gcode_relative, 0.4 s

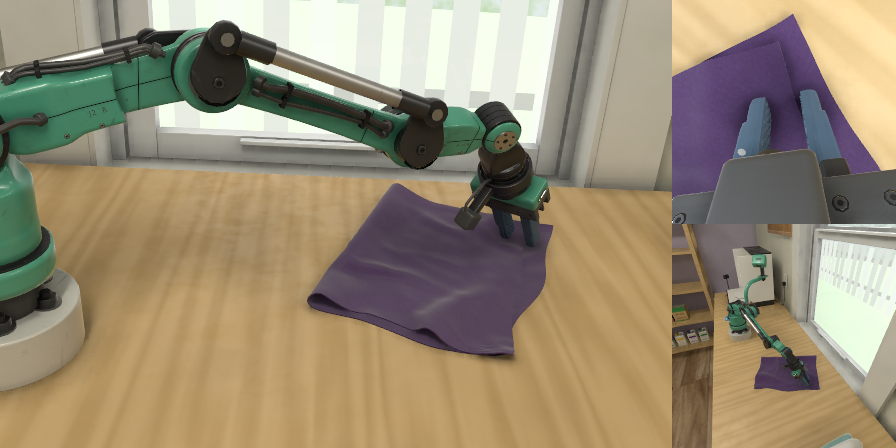R 534 -190 17, 53 6 -85, 13 -99 2, 22. Camera -195 -615 420, 63 63 -44, 72 -69 4

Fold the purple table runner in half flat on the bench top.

G91 G1 X0.6 Y2.4 Z0.3 A0.0 B0.2 C0.0 S15.9
